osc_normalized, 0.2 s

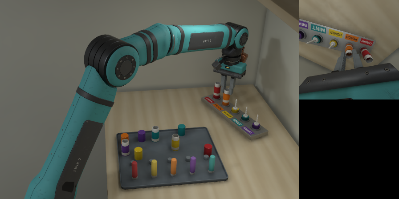R 625 657 86, 0 0 -100, -89 46 0, 21. Camera 486 -692 823, -10 86 -51, 99 12 0

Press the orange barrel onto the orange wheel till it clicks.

[0.000, -0.002, 0.003, 0.000, 0.000, 0.000, 0.70]
